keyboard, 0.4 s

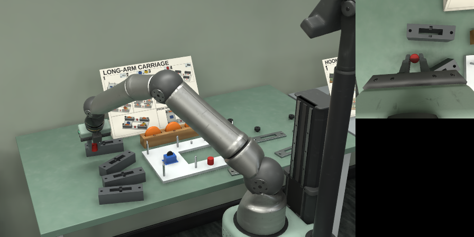R -339 877 1536, -17 91 39, 92 0 39, 23. Base. Camera 959, -1 45 89, 100 3 0

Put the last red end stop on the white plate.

> d88 r19 w28 x23
